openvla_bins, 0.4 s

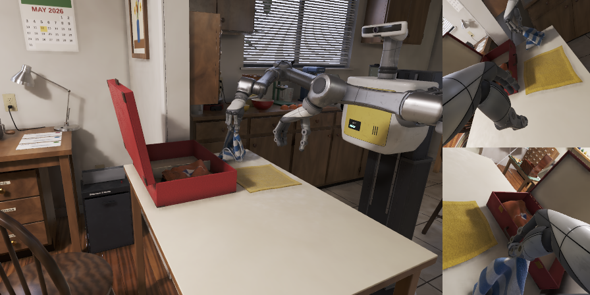R 69 -85 1406, -4 96 27, -55 20 -81, 0, tips 17 44 136, 27 55 136, 2 53 136, -11 49 131. L 250 -11 1022, -3 95 30, 69 24 -69, 59, tips 12 -13 135, 25 -89 135, 7 -89 136, -11 -89 132. Base. Camera 522, 3 -95 -30

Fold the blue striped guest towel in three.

125 93 116 122 111 127 0 128 128 128 128 128 128 128 128 128 128 128 128 128 128 128 128 128 128 147 128 128 128 128 128 128 128 128 128 128 128 128 128 128 128
